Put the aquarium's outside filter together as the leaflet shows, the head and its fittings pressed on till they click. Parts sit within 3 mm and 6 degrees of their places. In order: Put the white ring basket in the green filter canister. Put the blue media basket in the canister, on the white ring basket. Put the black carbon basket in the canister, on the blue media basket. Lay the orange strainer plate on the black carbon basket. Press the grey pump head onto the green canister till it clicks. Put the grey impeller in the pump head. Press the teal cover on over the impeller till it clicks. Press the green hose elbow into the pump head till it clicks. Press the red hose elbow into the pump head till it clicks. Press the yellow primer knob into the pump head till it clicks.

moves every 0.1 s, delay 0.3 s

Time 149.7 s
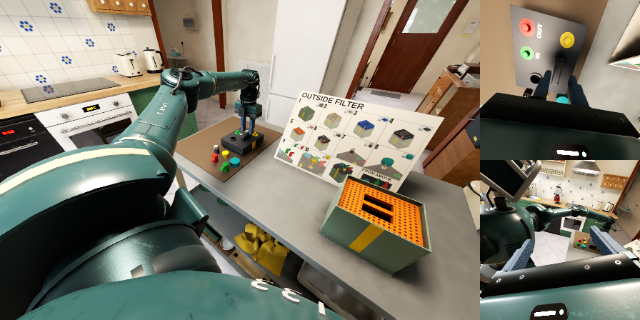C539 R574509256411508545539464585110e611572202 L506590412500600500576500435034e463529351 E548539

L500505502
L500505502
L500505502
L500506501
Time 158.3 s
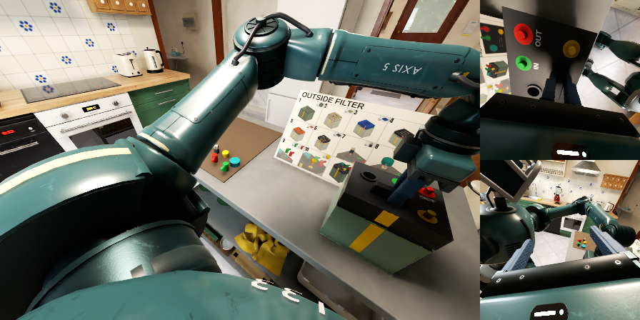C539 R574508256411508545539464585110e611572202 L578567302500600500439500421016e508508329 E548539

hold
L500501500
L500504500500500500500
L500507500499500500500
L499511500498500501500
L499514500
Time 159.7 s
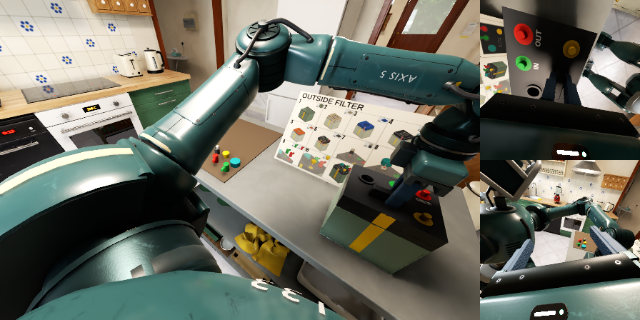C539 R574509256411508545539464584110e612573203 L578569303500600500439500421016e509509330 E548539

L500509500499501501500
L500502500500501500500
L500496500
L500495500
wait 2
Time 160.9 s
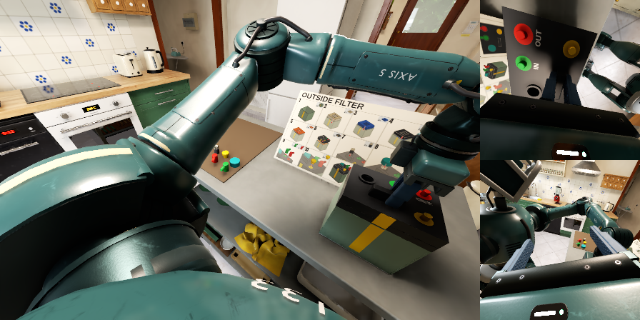C539 R574509256411507545539464585110e611572202 L578568302500600500439500421016e508509330 E548539

L500501500
L499492500
L498482501
L492477507
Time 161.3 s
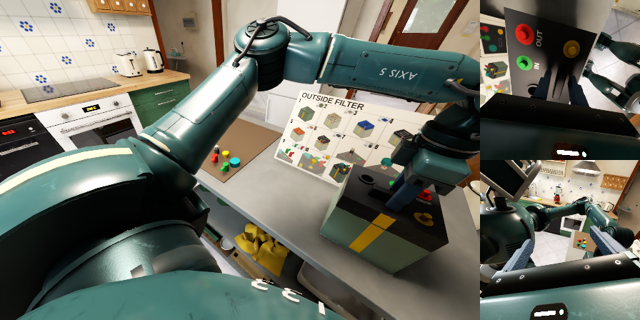C539 R574509256411508545539464585110e611572202 L578568302501600500439500421034e508509330 E548539

L483479516500499499500
L472486525500496498500e466491516
L465492532500493497500e455494521
L462497535500490495500e449499522
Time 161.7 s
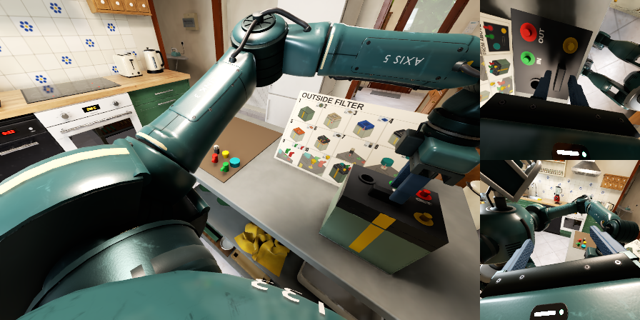C539 R574509256411507545539464585110e611573203 L575561304501600500439500421034e503506331 E548539

L462499536501488494504
L463501535501485493500
L464503534501484492500
L465505534500484492500
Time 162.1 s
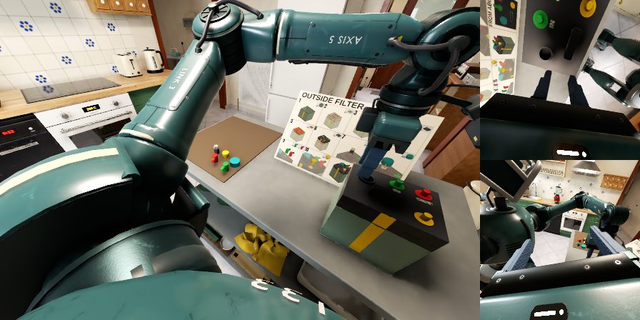C539 R574508256411507545540464585110e611572203 L560557318507600500449504414034e482504340 E548539

L465506534500484492500
L465506534501483492500
L465507534501483492500e450519499
L466509534501484492500
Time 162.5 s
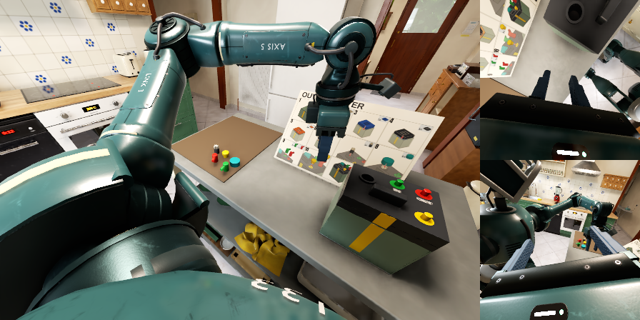C539 R574508256411507545540464585110e611572203 L545559332519598504471509405038e459511345 E548539

L466509534501484492500
L465510534501484492500
L465510534501484492500
L466511534500484492500
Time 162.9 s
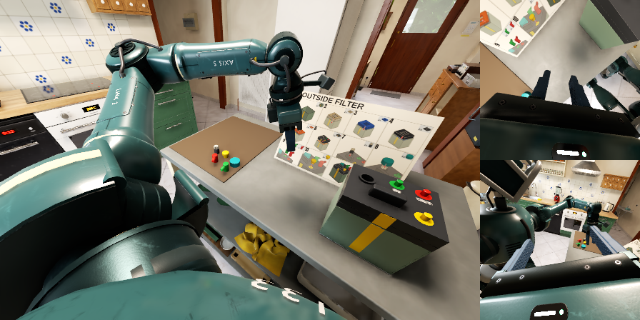C539 R574509256411507545539464585110e611572202 L530562347529595511497513401038e437522344 E548539

L466512534500483492500
L466514534501483492500
L466514533501484492500
L466514533501484492500
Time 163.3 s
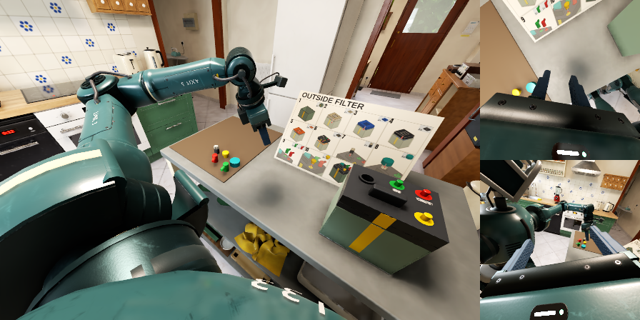C539 R574509256411508545539464585110e611572202 L516566360536591519519512403038e424532340 E548539

L466515534501484492500e480525479
L466517534501483492500e482525479
L466518534501484492500e485522480
L465520533501485492500
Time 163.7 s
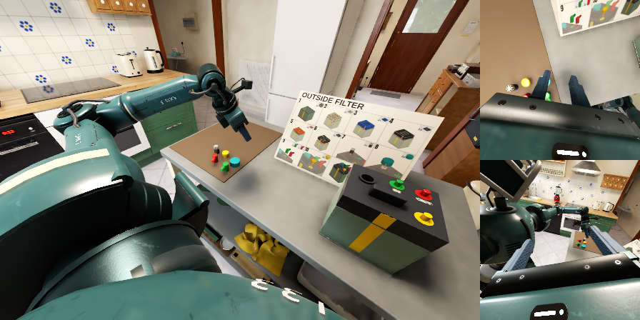C539 R574509256411508545539464585110e611572202 L499573376541586530546509412038e409547328 E548539

L465522533501487493500
L466525532500490495500
L468527530500493497500e495508491
L477525521501496499500e498507495
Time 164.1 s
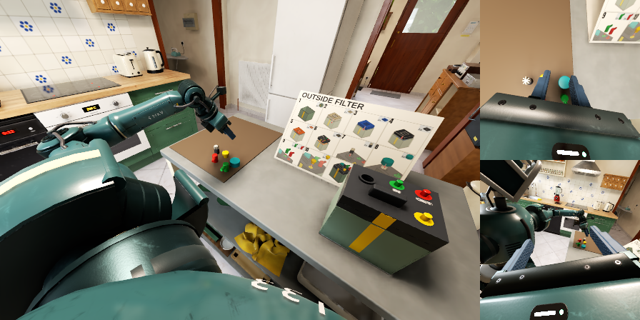C539 R574509256411508545539464585110e611572202 L484582390543580541566503425038e404554320 E548539

L486519512501498499500e499505497
L494510505
hold
hold
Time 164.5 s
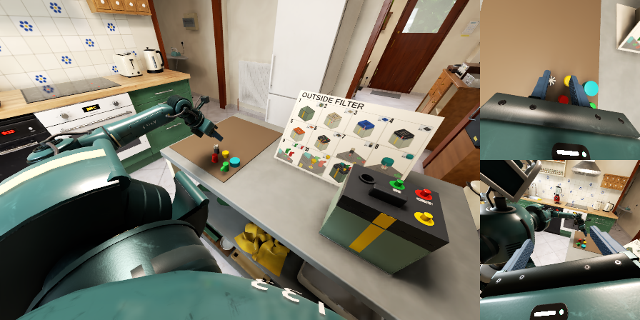C539 R574508256411508545539464585110e611572202 L472592401543578545572500431038e402557317 E548539

L500500500
hold
L500502501
L500504502
L500506503
